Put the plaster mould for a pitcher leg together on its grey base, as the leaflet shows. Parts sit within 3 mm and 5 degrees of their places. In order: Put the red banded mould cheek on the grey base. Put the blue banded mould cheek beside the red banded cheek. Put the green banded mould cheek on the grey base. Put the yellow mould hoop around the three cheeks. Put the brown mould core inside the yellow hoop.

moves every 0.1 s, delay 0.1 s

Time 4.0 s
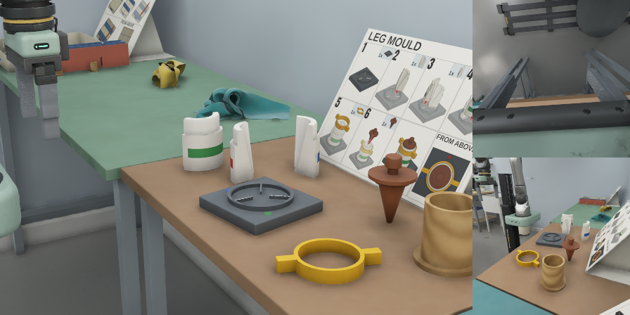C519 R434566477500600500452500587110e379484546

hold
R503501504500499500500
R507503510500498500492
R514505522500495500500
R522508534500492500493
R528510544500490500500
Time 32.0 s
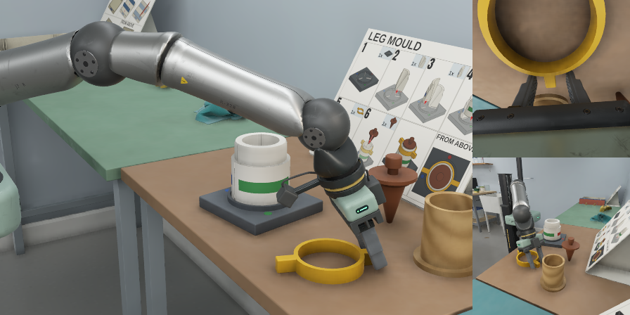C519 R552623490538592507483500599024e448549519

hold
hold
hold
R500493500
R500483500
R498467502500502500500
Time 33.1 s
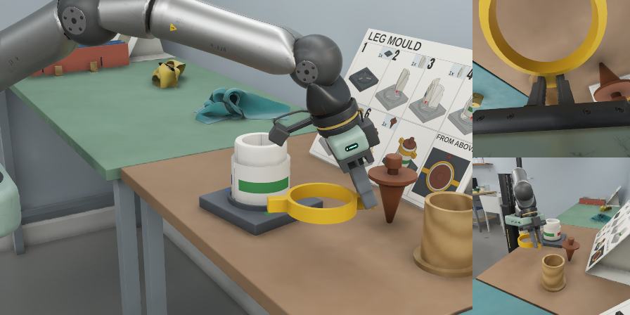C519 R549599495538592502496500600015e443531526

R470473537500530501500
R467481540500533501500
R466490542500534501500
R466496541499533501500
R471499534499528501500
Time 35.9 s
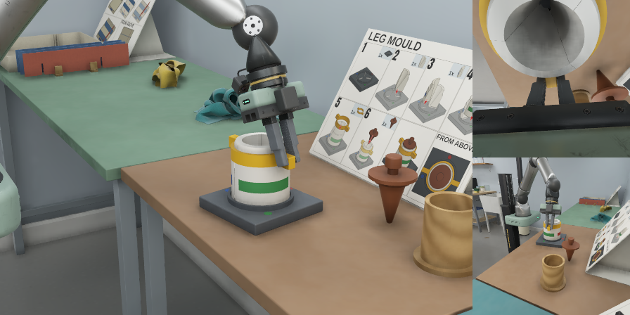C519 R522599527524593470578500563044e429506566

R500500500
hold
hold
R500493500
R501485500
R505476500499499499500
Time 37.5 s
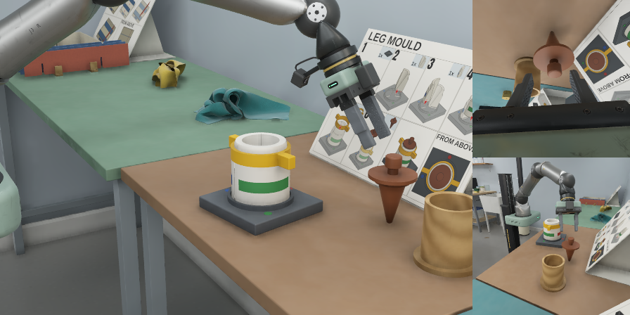C519 R561589528544585472553501585055e446525560

hold
hold
R500500500
R501501499
R504506497
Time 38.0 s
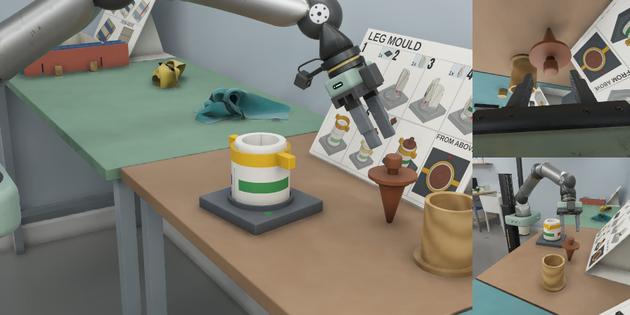C519 R561589528545585472552500586055e447525559

R507513495500500499500
R510519493
R511520493
R509518495
R506512497
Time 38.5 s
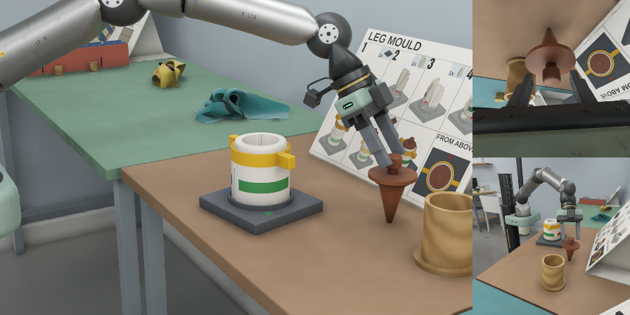C519 R566598525546585473552500586055e451534557

R503505498
R501502499
hold
R500500499500500500460
R500500499500500500460
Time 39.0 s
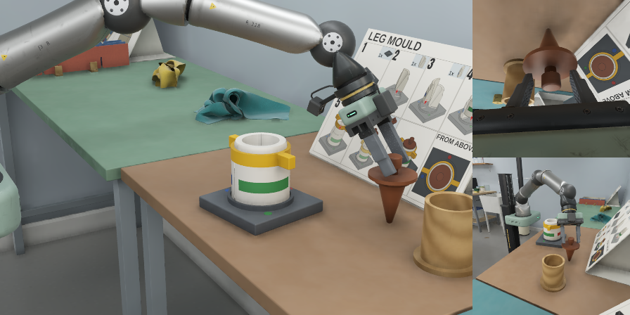C519 R567600525546584473552500586041e452535556

R500500500500500500460
hold
hold
hold
R500493500
R498484501
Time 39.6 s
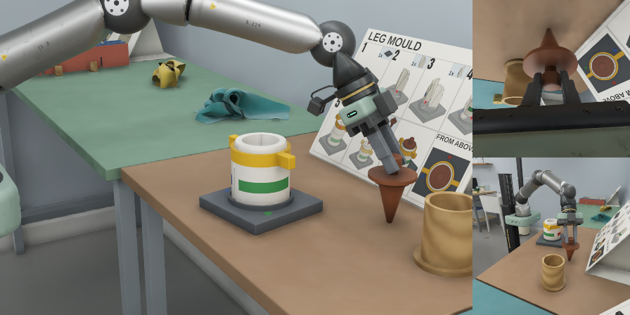C519 R567599525546585472552500586027e452535556

R489472503
R478465506
R466463510
R457466513e461449509
R453467514
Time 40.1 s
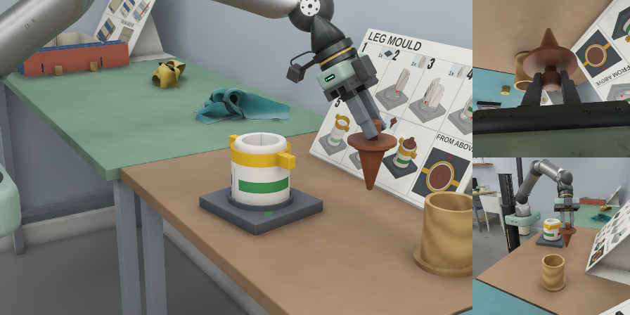C519 R553582529546584472551500586027e438515560

R452468514
R452468514
R452468514
R452470514
R453477513
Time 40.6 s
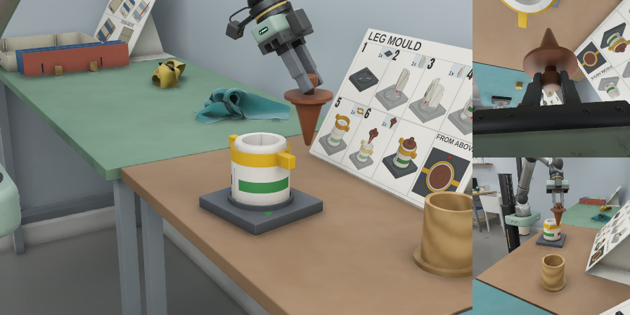C519 R529566535547584473551499586027e418497564

R459495511
R468515509
R482534506
R492542503
R498536500
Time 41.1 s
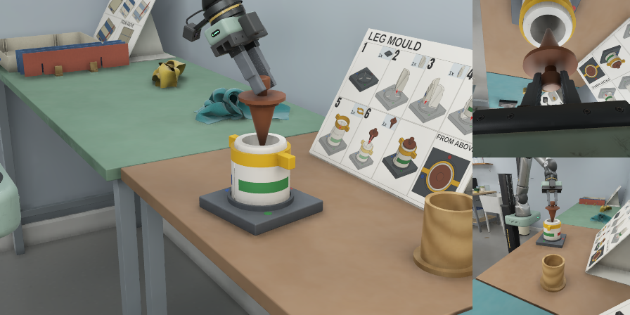C519 R512572540546584472552500586027e401489565

R499521500
R499509501
hold
R500500500
hold
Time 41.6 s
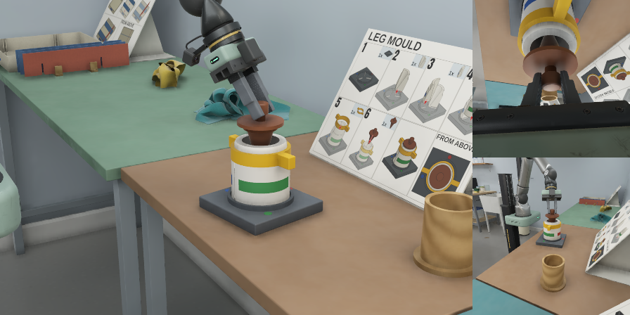C519 R512581540546584472552500586027e405490567

R500500500
R500505500
R500511500
R500514500
R500513500
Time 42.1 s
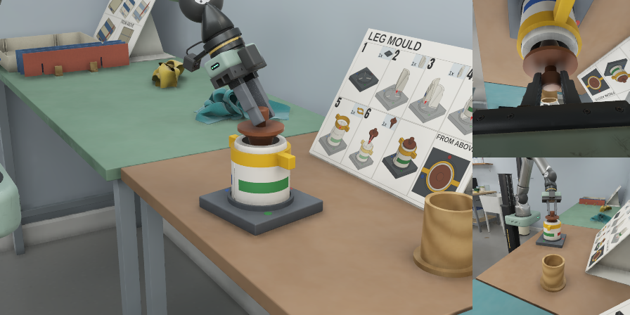C519 R512585540546584473552500586027e407491567

R500510500
R500507500
R500504500
hold
hold
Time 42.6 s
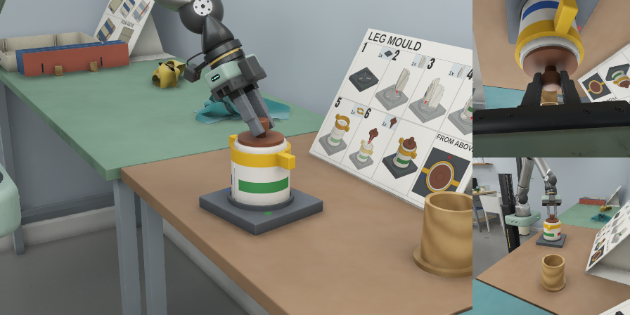C519 R512588540546584472552500586027e408492568

R500501499500500500533
hold
hold
hold
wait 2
R500491500
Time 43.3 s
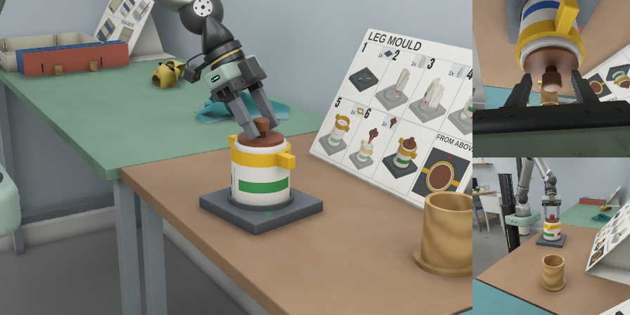C519 R512588540546584472552500586060e408492568

R498481500
R492469501
R483463501
R467467501
R455477501
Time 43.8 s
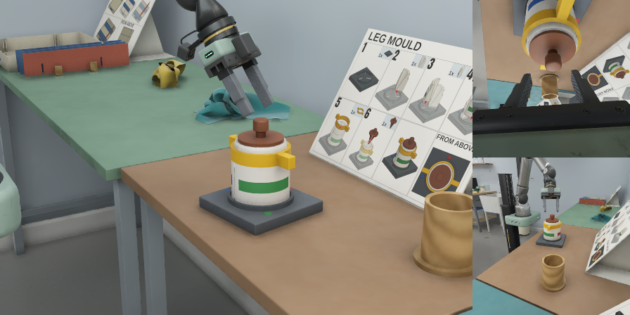C519 R507574540546584472552500586060e395487565

R462485502
R476491502
R489497501
hold
hold
